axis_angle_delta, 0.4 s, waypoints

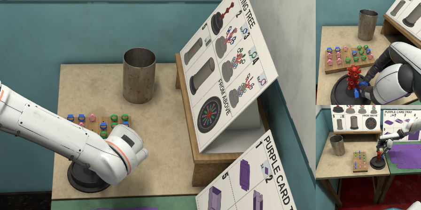R 571 -114 83, -16 39 -91, 91 42 3, 0, tips 21 51 177, 23 81 178, 9 64 89, -14 61 80, -31 59 72. Base. Camera 134 -906 1157, 44 57 -69, 83 -56 6

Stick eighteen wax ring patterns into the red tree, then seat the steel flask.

position: 0.0 0.0 0.0; rotation: -0.33 -0.94 -0.05 0.3; gripper: 0.6; thumb: 0.0 -0.4 0.0; index: 0.0 0.4 0.0; middle: 0.0 -0.1 0.6; ring: 0.0 -0.2 0.6; little: 0.1 -0.2 0.5
base: 0.0 0.0 0.0
